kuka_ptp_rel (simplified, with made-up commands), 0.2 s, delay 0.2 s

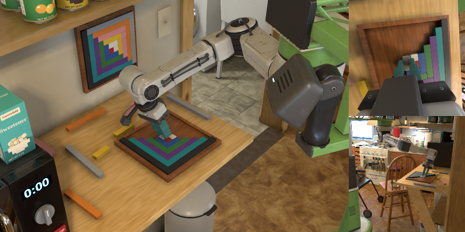R joints 102 85 -107 115 85 -97 166, 540 -375 1030, -37 4 -93, -44 88 21, 18. Torso joints 574. Base. Camera 878 679 1921, -27 -75 -60, -94 34 0

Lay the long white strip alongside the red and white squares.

GRIP(31.9)
